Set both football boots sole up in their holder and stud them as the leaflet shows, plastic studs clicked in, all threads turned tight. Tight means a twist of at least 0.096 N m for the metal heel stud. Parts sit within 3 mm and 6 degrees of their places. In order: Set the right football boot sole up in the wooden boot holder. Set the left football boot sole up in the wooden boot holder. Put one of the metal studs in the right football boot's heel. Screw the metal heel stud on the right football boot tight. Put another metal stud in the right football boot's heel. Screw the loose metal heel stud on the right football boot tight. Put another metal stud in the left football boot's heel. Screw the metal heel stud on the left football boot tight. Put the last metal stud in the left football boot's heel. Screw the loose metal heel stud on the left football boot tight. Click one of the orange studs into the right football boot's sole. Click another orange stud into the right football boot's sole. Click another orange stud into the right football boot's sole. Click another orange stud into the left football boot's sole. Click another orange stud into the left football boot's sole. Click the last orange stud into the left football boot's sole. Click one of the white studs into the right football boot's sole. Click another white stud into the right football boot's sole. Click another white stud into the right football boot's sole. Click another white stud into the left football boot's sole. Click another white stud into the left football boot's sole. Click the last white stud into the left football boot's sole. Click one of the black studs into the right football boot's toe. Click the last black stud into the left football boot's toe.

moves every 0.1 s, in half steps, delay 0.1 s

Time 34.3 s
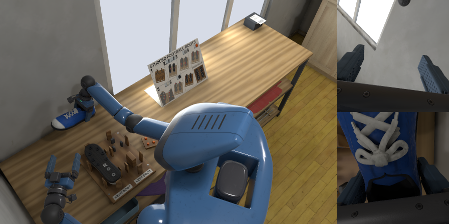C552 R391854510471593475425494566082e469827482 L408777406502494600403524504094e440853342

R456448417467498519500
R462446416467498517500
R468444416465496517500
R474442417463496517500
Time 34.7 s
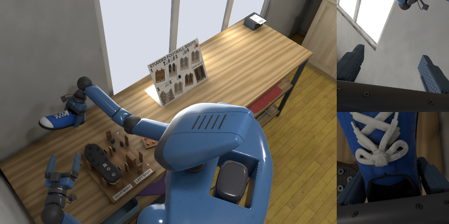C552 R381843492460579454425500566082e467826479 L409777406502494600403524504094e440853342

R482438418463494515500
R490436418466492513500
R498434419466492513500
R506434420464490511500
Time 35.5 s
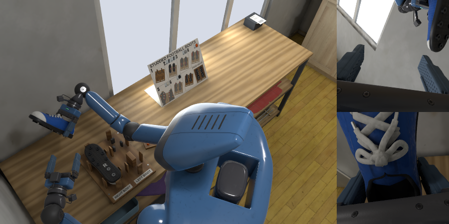C552 R381815457459536416415518549082e467832473 L409777406503494600403524504094e440853342

R548438432467480505500
R556440435469480506500
R566442439471478506500
R575446444471476504500
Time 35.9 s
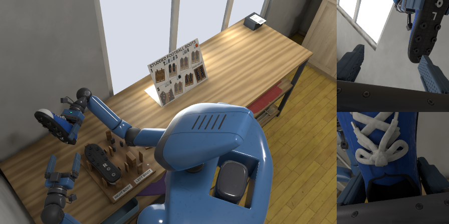C552 R392802442471513405408523532082e469837468 L409777406503494600403524504094e440853342

R581450447473474502500
R580456453477474503500
R562466465481480503500
R542476478488486502500
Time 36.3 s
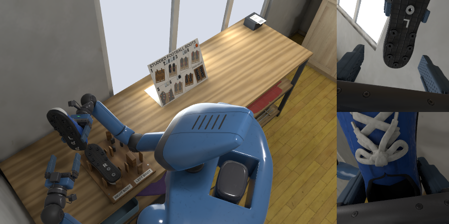C552 R409792431489495401404525510082e472844464 L409777406503494600403524504094e440853342

R522488489494492501500
hold
hold
hold
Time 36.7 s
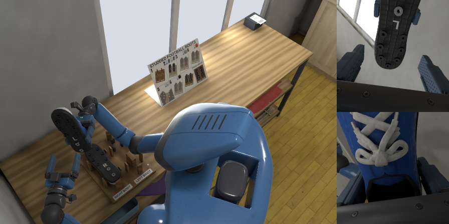C552 R413790429494490401403525504082e473846462 L409777406502494600403524504094e440853342

hold
R500492498 L502494498
R500484498e500486500 L502484500e498486500
R502474500e502474500 L502474500e502474500
R502464500e502466500 L502464500e502464500
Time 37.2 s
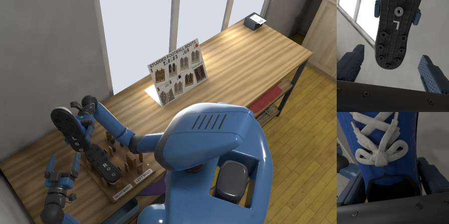C552 R413788429493490401403525504082e473845462 L409775406502494600403525504094e440852342

R502456500e500460500 L502456498e498458500
R502448498e498456502 L502448498e494452501
R500450500e498456502 L500452500e496454501
R500454500e498458500 L500456500e498458500
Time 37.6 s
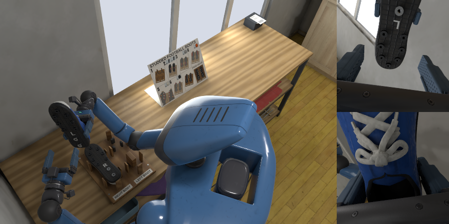C552 R413779429493490401403525504082e473836462 L409766406503494600403524504094e439843342

R500456500e500460500 L500458500e498458500
R502460500e502462498 L502460498e500462500
R502460498e502462498 L502460498e500462500
R502462498e502462498 L502462500e502462500
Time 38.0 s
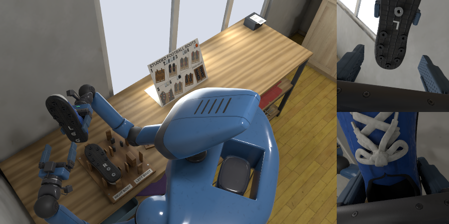C552 R413769429493490401403525504082e472826462 L409756406503494600403524504094e439833342

R500460500e500460500 L500460500e502460500
R500456500e500460500 L500458500e500458500
R502458500e500460500 L502460500e500460500
R502460500e502462500 L502460500e500462500
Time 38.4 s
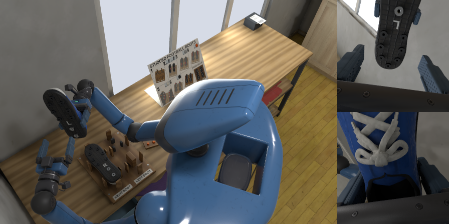C552 R413760429493490401403525504082e472817462 L409747406502494600403524504094e439824342

R500458500e500462500 L502458498e500460500
R500458498e500460500 L502460498e500460500
R502460498e502462498 L500462498e502462500
R502460498e502462500 L500460500e500460500
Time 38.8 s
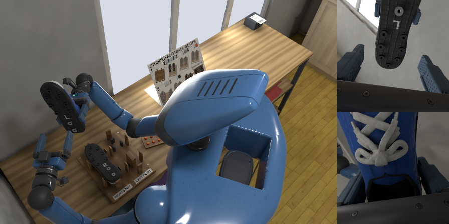C552 R413751429493490401403525504082e472808462 L409739406502494600403524504094e439816342

R500460500e502462500 L502460500e500460500
R500460500e500462500 L502460500e500460500
R502460500e502462500 L502460500e500462500
R502462500e502464498 L500464500e502462498
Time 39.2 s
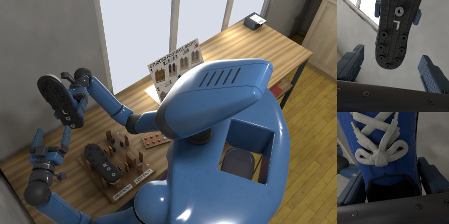C552 R413742429493490401403525504082e472800462 L409730406503494600403524504094e439807342

R502470500e504466499 L500470498e508468499
R500480498e505476497 L502480498e508478497
R500488498 Le504490499
hold
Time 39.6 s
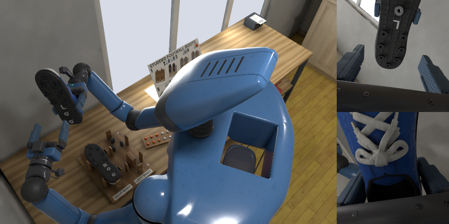C552 R413736429493490401403525504082e473793462 L409723405502494600403524504094e440800342

hold
L500496500
R502498500
hold
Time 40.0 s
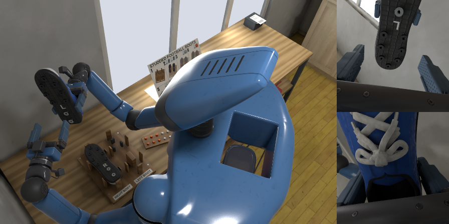C552 R413736429493490401403525504082e473792462 L409723406502494600403524504094e440800342

B499497496
B497490486
B495481474
B492473463
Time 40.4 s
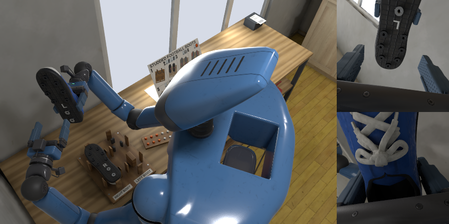C552 R414736431491491401403525506082e476792465 L410723408504493600403525506094e441800345

B490466453
B488460445
B486455438
B484452434
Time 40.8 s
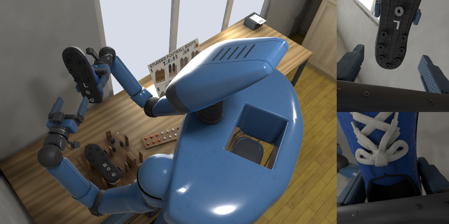C552 R432736461478490403405525519082e498792485 L425723439518494598405525519094e446800371

B484451431
B484451430
B484452431
B485454434
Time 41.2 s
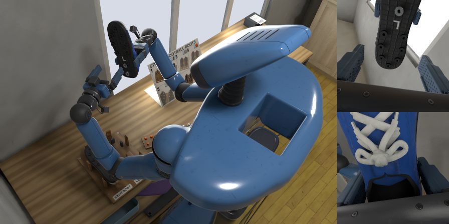C552 R467736499458490410411525539082e536792508 L455723479539494592411525539094e461800408

B486457440
B488462448
B491469456
B493477466
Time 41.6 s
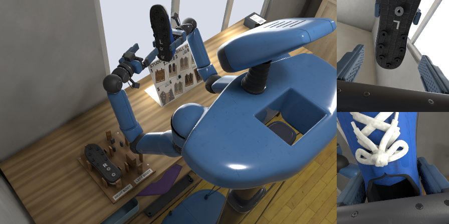C552 R505736526442490419420525555082e573792521 L489723509555494583420524555094e481800437

B496484478
R487498492500500500500 B498492489
hold
hold
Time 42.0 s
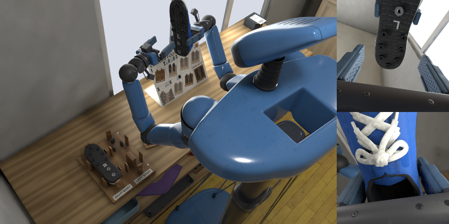C552 R521736534436490424424524561082e588792525 L504723518561494579424524561094e490800447

hold
hold
hold
L520500515
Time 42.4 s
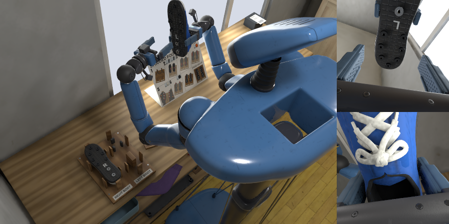C552 R519736533436490424424525561082e588792524 L502723517561494579424525561094e490800447

L530500531
L540502546
L545504555
L545504551
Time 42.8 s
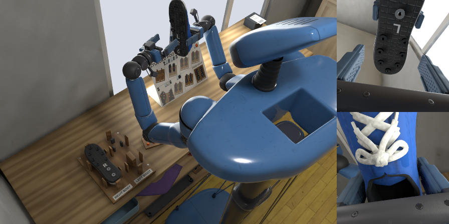C552 R520736534436490424424524561082e588792525 L508723523561494579424524561094e494800451

L540504542
L532502533
L525502526
L519502523
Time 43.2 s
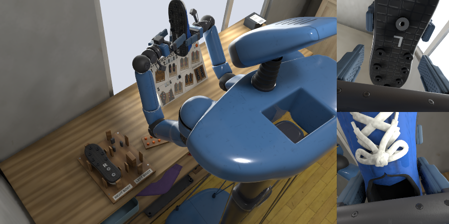C552 R520736534436490424424524561082e588792525 L517725534561494579424524561094e500799456

L517502521
L515502518
L516502516
hold
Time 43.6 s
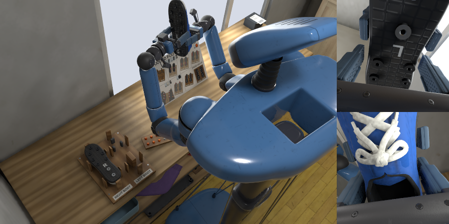C552 R520736534436490424424524561082e588792525 L521725539561494579424524561094e504799458

L504500501
L502500498500500498460
L500498498500500498460
L500498498500500500460
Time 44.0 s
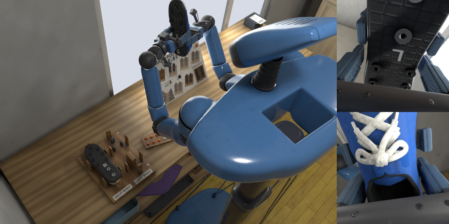C552 R520736534436490424424524561082e588792525 L522726540561493579424525561094e505799459

hold
L502500498500500500460
L502500498500500500490
L502498498500500500490
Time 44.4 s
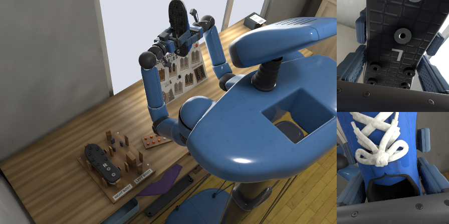C552 R520736534436490424424524561082e588792525 L522725540561493579424525560087e505799459

L503498496500500500490
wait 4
R500500500500500500512 L502500498
hold
hold
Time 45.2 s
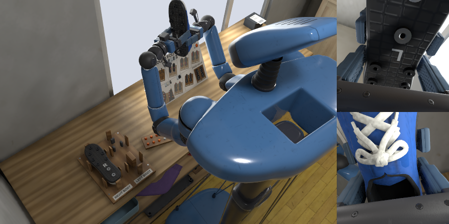C552 R520736534436490424424524560082e588792525 L522725540561493579424525560087e505799459

hold
hold
hold
R507500507
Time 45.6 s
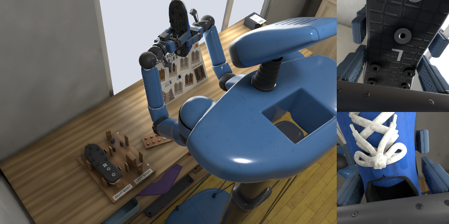C552 R520736534436490424424524560094e588792525 L522726540561494579424525560087e505799459

R521502523
R538504542
R552508560
R561508570
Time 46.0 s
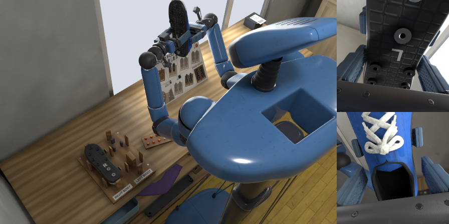C552 R526737540436490424424524560094e590791527 L522726540561493579424525560087e505799459

R563506570
R554504558498500502500 L495508495498498502500
R543500539495500503500 L484526486492494501500
R526498518 L474548474484490502500
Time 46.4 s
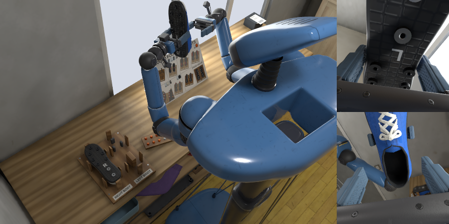C552 R539738555436488424424524560094e597787534 L521727539560495580423525559087e505799458

L463568464475486502500
L453580459471482502500
L452586457471482504500
L454590457469482504500
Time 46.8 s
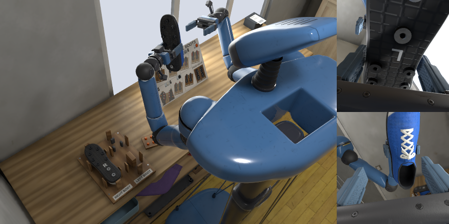C552 R540738556436487424424524560094e599786535 L512743532550512586417534543087e504805450

R502498500 L455590459469480504500
L455590459469480504500
L454590457469482504500
L452588455469482504500
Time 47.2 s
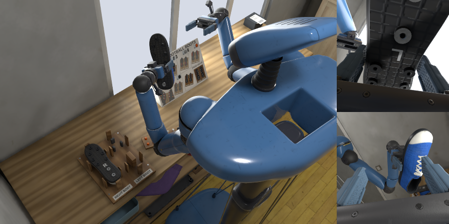C552 R541738556436487424424524560094e599786535 L502764522536534587411539522087e506811439

R500500498 L452588453469480504500
L452588453467480503500
L454588453467482503500
L454588453469482504500
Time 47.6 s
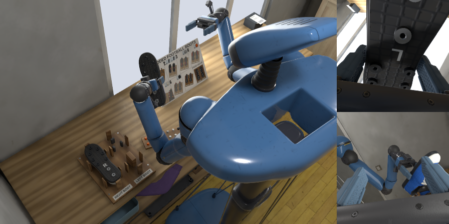C552 R541738556436487424424524560094e599786535 L491784512522556580408540498087e509815431

L454588453469480504500
L452588453469480504500
L453588451469482504500
L453586449469482504500
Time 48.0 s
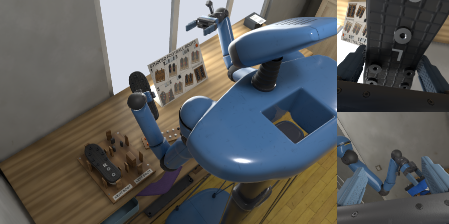C552 R541738556436487424424524560094e599786535 L480804502510574567409534476087e514818424

L455586449469480504500
L455584451469480504500
L455584451469480504500
L455584449469480504500
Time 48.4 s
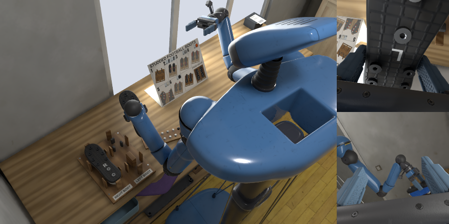C552 R541738556436487424424524560094e599786535 L470824490500588548414524456087e517820419

L455584449469482506500
L455582451469482506500
L457578451471482504500
L464564458475484502500
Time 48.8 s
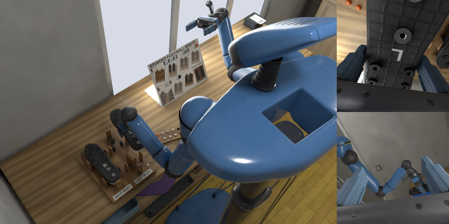C552 R541738556436487424424524560094e599786535 L460843479492596525421509440087e519821417

L474546470481488503500
L484526484490494503500
hold
L500498500
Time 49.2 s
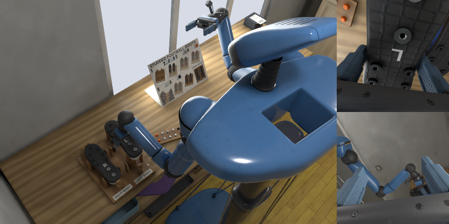C552 R541738556436487424424524560094e599786535 L455853474489599513425500434087e519821417

hold
hold
L498516498500498500500
L496534497498498500500
L496544497
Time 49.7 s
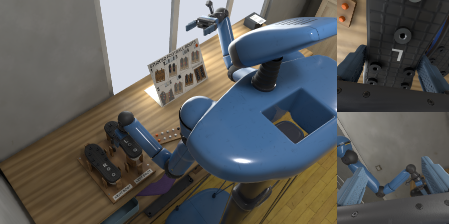C552 R541738556436487424424524560094e599786535 L454855473489599512426500433087e519821416

L498548498
L498550498
L500546500
L500540500
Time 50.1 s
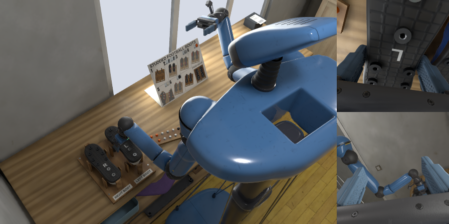C552 R541738556436487424424524560094e599786535 L454867473489599512426500433087e520821415

L500534500
L502526498
L502520498
L500518500
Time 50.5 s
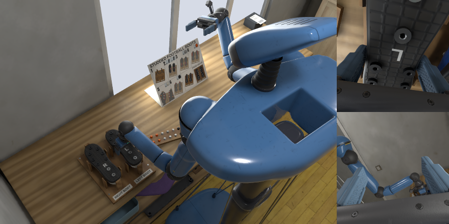C552 R541738556436487424424524560094e599786535 L454874473489599512426500433087e521821415

L500514500
L500506500
L502502498
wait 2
L502502498500500500510
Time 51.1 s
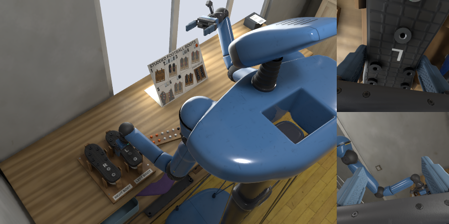C552 R541738556436487424424524560094e599786535 L454877473489599512426500433087e521821414

hold
hold
hold
hold
hold
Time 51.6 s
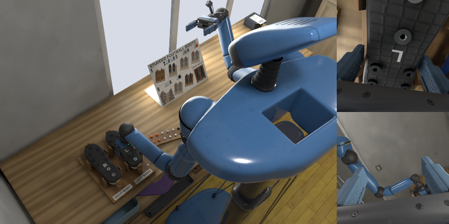C552 R541738556436487424424524560094e599786535 L454877473489599512426500433094e522821414

L500496500
L500478500
L500454500
L504430503500502500500
L513418508498508500460
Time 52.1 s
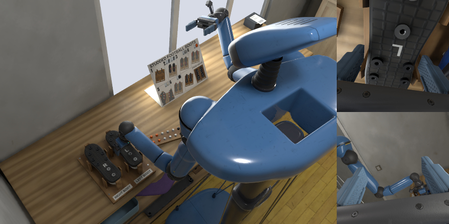C552 R541738556436487424424524560094e599786535 L454872473489599512426500433094e521821414

L534440517496520499460
L555470526496530499460
L564490532496534499500
L564496532496536499460
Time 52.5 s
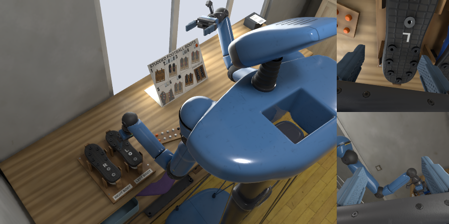C552 R541738556436487424424524560094e599786535 L461859477490599512417498444085e522821415

L562500531496536499460
L562502531496536499469
L562504529498536500500
L562504529498536500500
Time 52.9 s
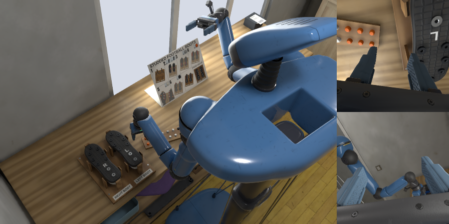C552 R541738556436487424424524560094e599786535 L475859484493599510405496469049e525822415

L564506532496536499500
L564506532496536499500
L562508529496536499500
L560510529496536499500
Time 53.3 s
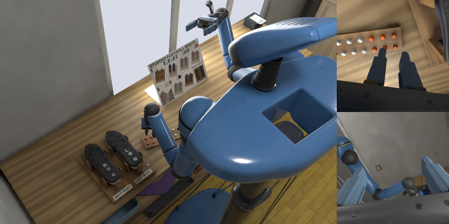C552 R541738556436487424424524560094e599786535 L489860491495599509400495496025e527822416

L562510529498536500500
L562512531498534500500
L562514531498534500500
L562514531496536499500
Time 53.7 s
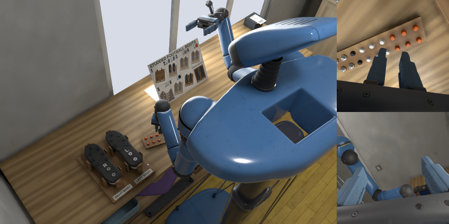C552 R541738556436487424424524560094e599786535 L503863497497600508403495524025e529821418

L562516529496536499500
L562516529498536500500
L560518529498536500500
L560520529496534499500
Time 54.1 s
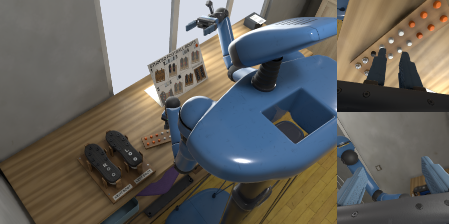C552 R541738556436487424424524560094e599786535 L517867504499600505413496550025e530821423

L562520529496534499500
L562522529498536500500
L560524531498536500500
L560526531498536500500
